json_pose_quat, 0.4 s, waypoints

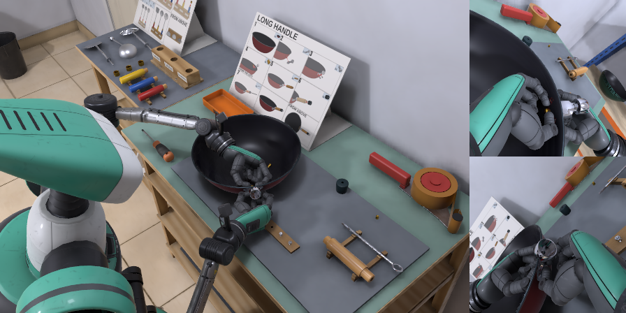R 520 117 73, 22 97 -13, 96 -24 -13, 0, tips 18 35 106, 19 55 108, 6 44 65, -10 42 58, -21 41 52. L 519 117 78, -21 -90 -37, -96 13 24, 4, tips 18 -33 106, 20 -59 107, 6 -45 63, -10 -43 56, -22 -41 51. Base. Camera 298 -659 952, 17 71 -68, 95 -30 -8
{"right": {"position": [0.520, 0.117, 0.073], "rotation": [0.442, -0.617, -0.431, -0.487], "gripper": 0.000, "thumb": [0.018, 0.035, 0.106], "index": [0.019, 0.055, 0.108], "middle": [0.006, 0.044, 0.065], "ring": [-0.010, 0.042, 0.058], "little": [-0.021, 0.041, 0.052]}, "left": {"position": [0.519, 0.117, 0.078], "rotation": [0.480, 0.594, -0.578, 0.287], "gripper": 0.004, "thumb": [0.018, -0.033, 0.106], "index": [0.020, -0.059, 0.107], "middle": [0.006, -0.045, 0.063], "ring": [-0.010, -0.043, 0.056], "little": [-0.022, -0.041, 0.051]}, "base": [0.000, 0.000, 0.000]}

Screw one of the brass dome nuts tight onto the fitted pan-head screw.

{"right": {"position": [0.520, 0.118, 0.074], "rotation": [0.442, -0.617, -0.432, -0.487], "thumb": [0.019, 0.039, 0.104], "index": [0.020, 0.050, 0.106], "ring": [-0.010, 0.043, 0.058]}, "left": {"position": [0.518, 0.116, 0.076], "rotation": [0.556, 0.774, -0.295, 0.071], "gripper": 0.005, "index": [0.020, -0.061, 0.108], "little": [-0.021, -0.041, 0.051]}}
